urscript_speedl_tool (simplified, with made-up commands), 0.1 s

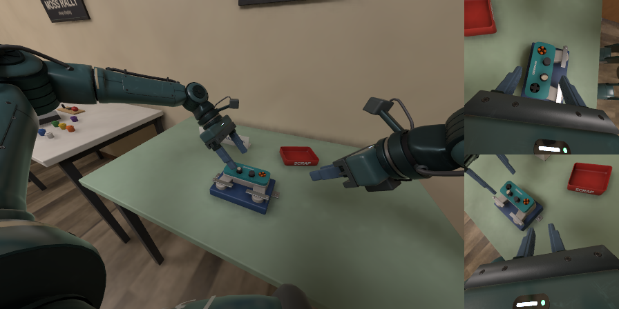R 200 233 257, -33 75 57, 88 2 48, 27. L 18 279 380, 58 77 -26, -41 1 -91, 76. Base. Head 18 35. Camera 390, 0 58 81, 100 0 0

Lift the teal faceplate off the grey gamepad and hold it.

right: speedl(in_tool([0.000, 0.000, 0.000, 0.00, 0.00, 0.00]), a=5)
right: rq_move(192)
left: speedl(in_tool([0.008, -0.004, 0.082, 0.00, 0.00, 0.00]), a=5)
left: rq_move(79)
set_base([0.000, 0.000, 0.00])
set_head([0.00, 0.00])
